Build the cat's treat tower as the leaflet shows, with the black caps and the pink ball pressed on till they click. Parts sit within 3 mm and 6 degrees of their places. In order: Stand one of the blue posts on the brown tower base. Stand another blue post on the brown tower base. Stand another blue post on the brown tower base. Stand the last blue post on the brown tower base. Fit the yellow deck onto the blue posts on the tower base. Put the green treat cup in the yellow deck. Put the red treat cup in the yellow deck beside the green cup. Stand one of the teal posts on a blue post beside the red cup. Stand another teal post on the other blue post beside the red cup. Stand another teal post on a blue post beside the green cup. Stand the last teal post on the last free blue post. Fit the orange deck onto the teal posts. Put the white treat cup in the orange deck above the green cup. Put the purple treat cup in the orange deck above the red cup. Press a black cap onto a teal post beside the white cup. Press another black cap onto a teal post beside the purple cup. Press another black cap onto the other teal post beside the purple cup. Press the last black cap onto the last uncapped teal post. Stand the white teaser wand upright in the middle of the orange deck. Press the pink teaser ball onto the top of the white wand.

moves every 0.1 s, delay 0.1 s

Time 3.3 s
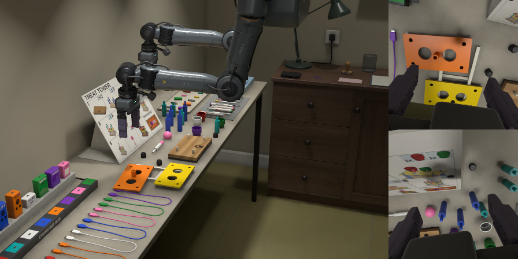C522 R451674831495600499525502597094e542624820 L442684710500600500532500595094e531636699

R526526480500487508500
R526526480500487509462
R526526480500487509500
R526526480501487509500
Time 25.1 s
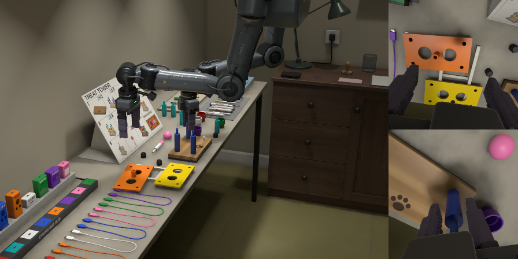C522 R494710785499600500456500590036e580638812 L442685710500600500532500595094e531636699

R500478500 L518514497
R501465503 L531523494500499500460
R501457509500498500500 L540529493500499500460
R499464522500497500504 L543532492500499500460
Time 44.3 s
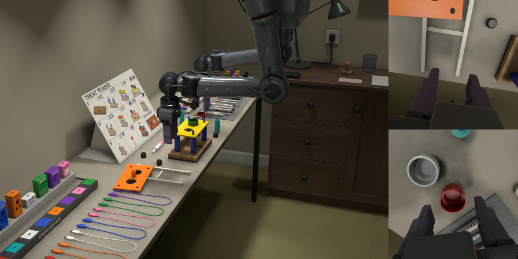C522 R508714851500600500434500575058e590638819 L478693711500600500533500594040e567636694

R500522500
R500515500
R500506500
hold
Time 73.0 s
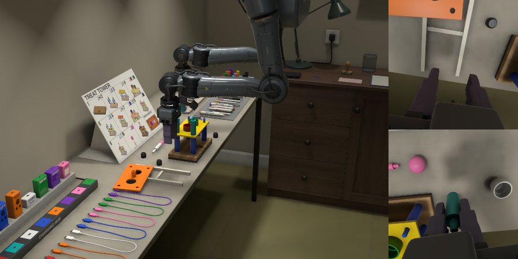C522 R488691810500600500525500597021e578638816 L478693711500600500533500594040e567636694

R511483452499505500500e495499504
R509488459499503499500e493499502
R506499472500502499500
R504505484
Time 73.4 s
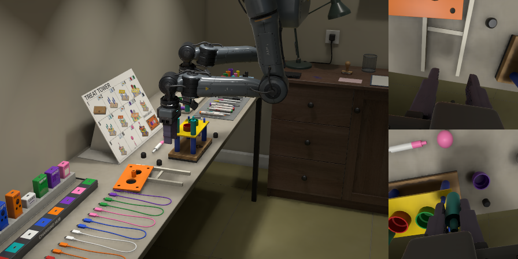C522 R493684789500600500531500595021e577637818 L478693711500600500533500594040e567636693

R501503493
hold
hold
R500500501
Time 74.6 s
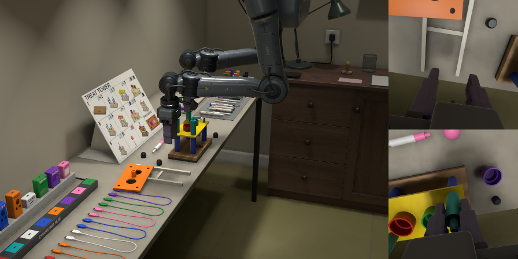C522 R494691785500600500533500595021e578638815 L478693711500600500533500594040e567636694

R500501500
hold
hold
R500500500500500500515
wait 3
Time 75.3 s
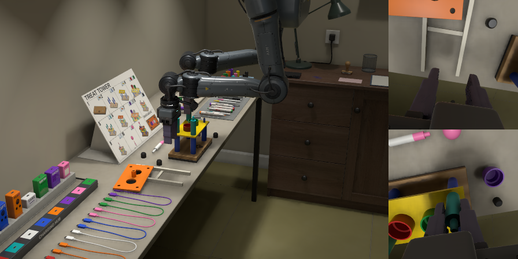C522 R494693785500600500533500595021e578638814 L478693711500600500533500594040e567636694

hold
hold
R500492500 L495503498
R500478500 L486508494501499500500
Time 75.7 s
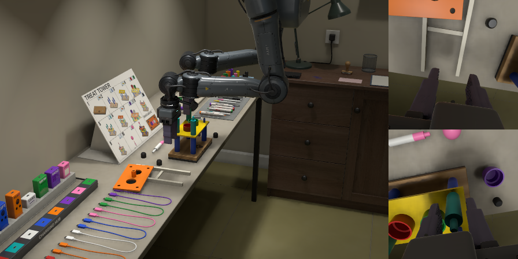C522 R494693785500600500533500595036e578638814 L478694711500600500533500594040e567636694

R497465505500499502500 L475513491501497499496
R494459513500498503500 L467518488501496499500
R491469526500498504504 L463520485502496500500
R486489539501497506500 L462521485502496500500
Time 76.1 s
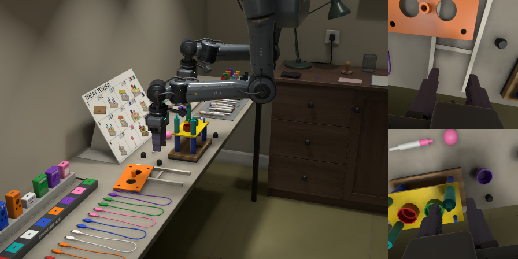C522 R492677789496600500531501595036e576637820 L466700706501600501528498596038e558638698

R484506547501496506500 L463521486501496500500
R483515549501496506500 L463521485501496500500
R484519548501496504500 L467518486501496500500
R485520548501495502500 L475513489501497500500
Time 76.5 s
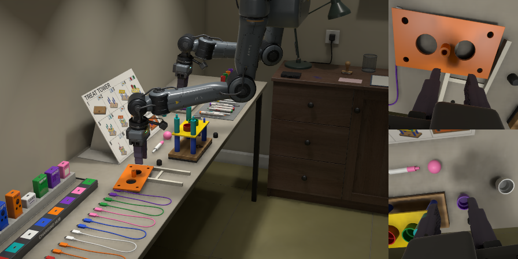C522 R485680809488599501525502597040e580638821 L450710700502600504522495597036e540638702

R485520547501495501500 L485508494501498500500
R485521548501496500500
R484520548501496500500
R484519548501496501500
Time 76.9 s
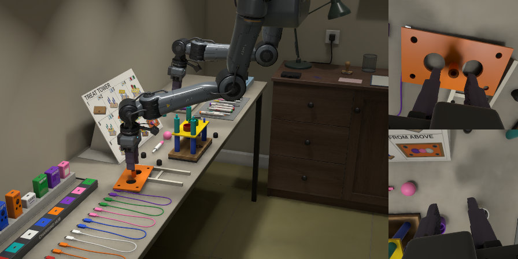C522 R479689831487599501519502598040e575637816 L444713697502600506520494598036e531636702

R485520547501496501500
R485520547501496501500
R484519548501496501500
R484519548501496502500
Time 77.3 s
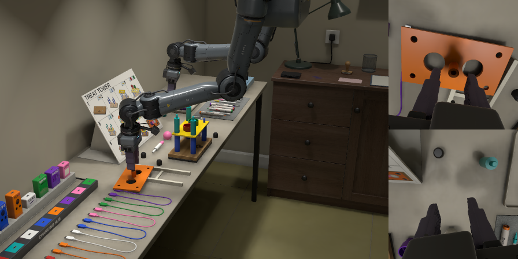C522 R472698852486599500512501599040e565635817 L445713697502600505520494598036e531636702

R486516542501496502500
R489513533501497502500
R493508521501498502500
R497503508
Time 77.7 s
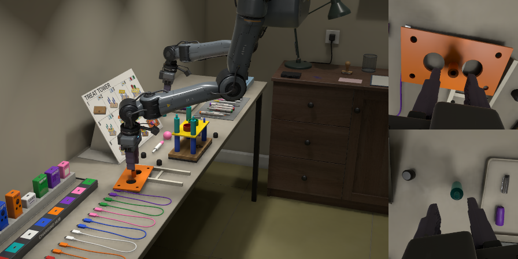C522 R466705868484599500507501600040e554630826 L445713698502600505520494598036e531636702

hold
R500500500
hold
R500505500
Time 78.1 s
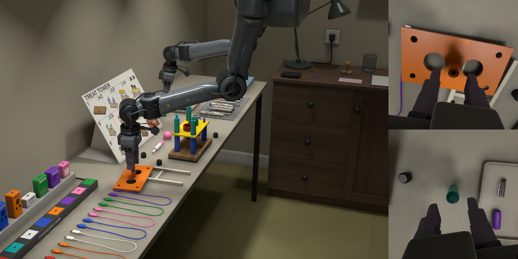C522 R466705869483599501506500600040e552629827 L445713698502600505520494598036e531636702

R499514500501501500500
R497521500 L500506500
R495525500 L501516501
R495524500 L501521502
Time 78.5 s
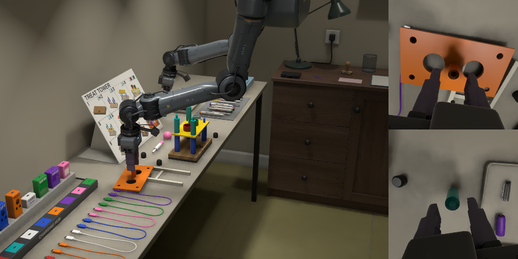C522 R465712869483599502507500600040e551628828 L445715698502600505520494598036e531636702

R497519500 L501521501
R498513500 L501516500
L500507500
L499501501
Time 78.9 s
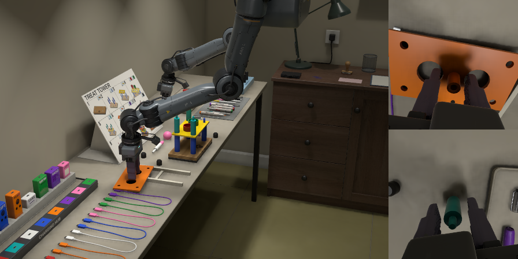C522 R463720869483599502507500600040e545624832 L445723698502600505520494598036e529636702

hold
R500500500500500500478 L501500500500501500475
R500500500
L500500500
hold
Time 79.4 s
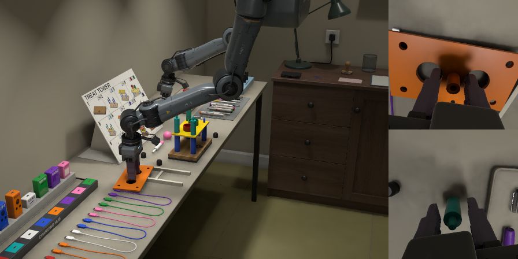C522 R463720869483599502507500600040e545624832 L445723698502600505521494598036e529636702

hold
hold
hold
hold
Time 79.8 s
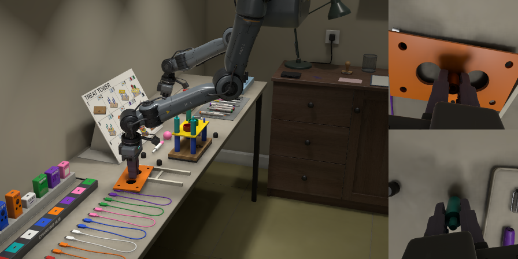C522 R463720869483599502507500600021e545624832 L445723698502600505521494598017e529636702

R502493498500499500496 L500493500500499500494
R506480493 L499480499
R513474481500497499500 L499472498
R519476466500494499500 L500472498
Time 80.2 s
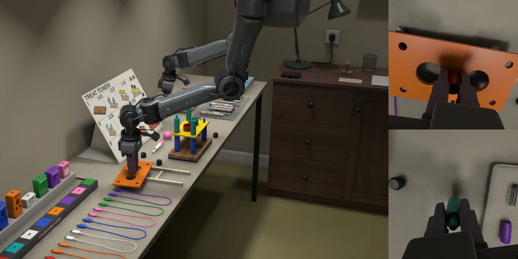C522 R465714867483599502506499600021e549627829 L445717698501600505520494598016e530636702

R523481456500493500500 L500480498
R524484452499492500500 L500491499
R524485452499492499500
R523485451500492499500
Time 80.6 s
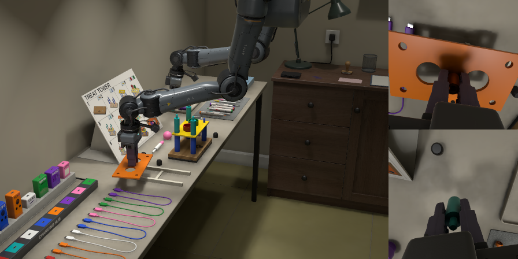C522 R475705848483599500495500600021e566635818 L445710697502600505520494598016e532637702

R524485451500492500500
R524485452499492500500
R524485452499492500500
R523485452500492500500
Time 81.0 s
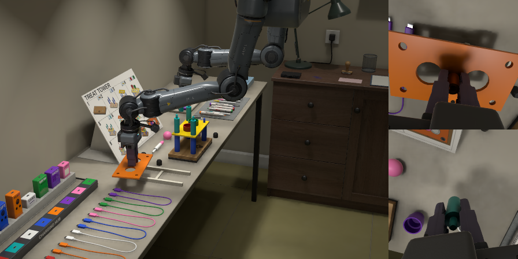C522 R486698827484599498483500599021e582638811 L445710697502600505520494598016e532637702

R523485452500492499500
R523485453499492499500
R523485453499491500500
R524486453499491500500
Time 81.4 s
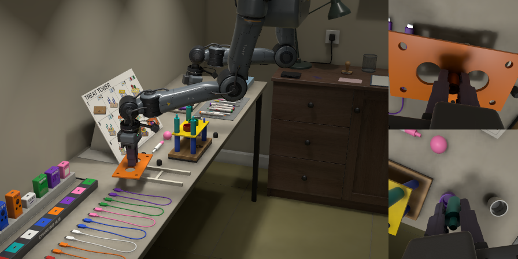C522 R496691806484599495471500596021e594638811 L445710697502600505520494598016e532637702

R523485453500492500500
R522484453500492500500
R519490460499493500500
R514500471499495500500
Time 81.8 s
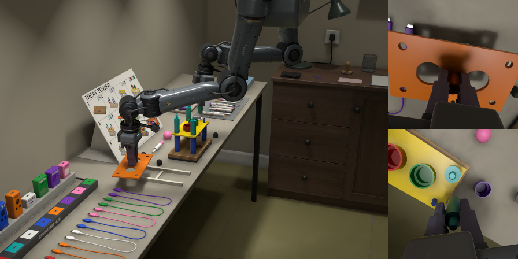C522 R507684786485599494459499591021e600637819 L445710697502600505520494598016e532637702

R508505483
R503503494
hold
hold
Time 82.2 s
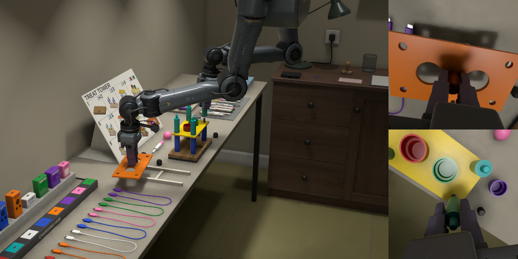C522 R510686779485599493456500590021e600637821 L445710697502600505520494598016e532637702

R499505500
R499509500499499500500
R500509500
R501509500
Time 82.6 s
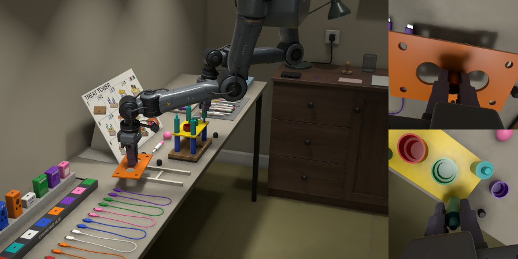C522 R510688779485599492455501590021e601637819 L445710697502600505520494598016e532637702

R499511501
R499512500
R500508499
hold
